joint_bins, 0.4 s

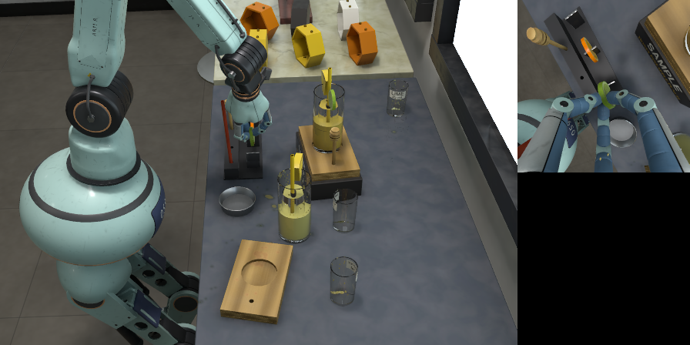R joints 7 -1 138 32 42 28, 286 48 126, 0 34 -94, 49 -82 -30, 6, tips 0 -10 145, 11 6 146, -8 4 145. Torso joints 272. Base. Camera 306 -1176 997, 0 78 -63, 100 -3 -4

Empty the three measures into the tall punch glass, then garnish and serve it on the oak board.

181 103 123 113 172 110 0 128 127 128 128 128 128 128 128 128 128 128 128 128
